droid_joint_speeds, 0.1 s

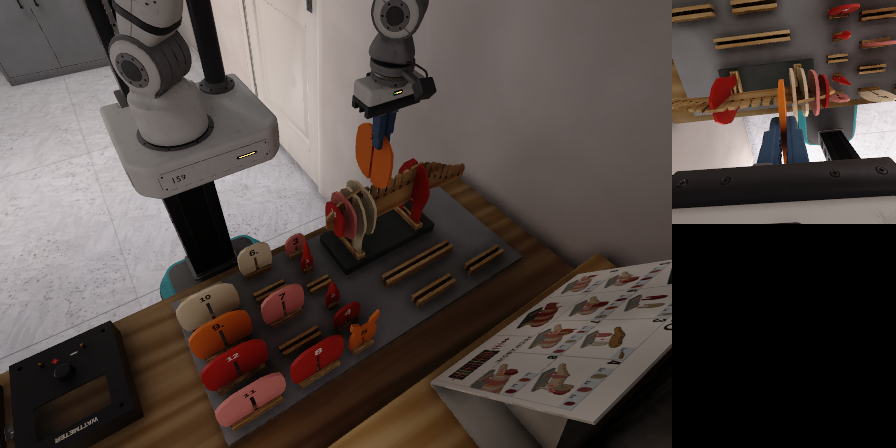R joints -38 19 113 0 48 41, 424 287 1086, 0 -1 -100, -3 -100 1, 5. Torso joints 591. Base. Camera 853 -107 1495, -55 38 -74, 55 84 3

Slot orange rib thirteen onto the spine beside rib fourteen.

[-0.01, 0.05, -0.01, -0.01, -0.02, -0.04, 1.00, 0.000, 0.000, 0.000, 0.00]
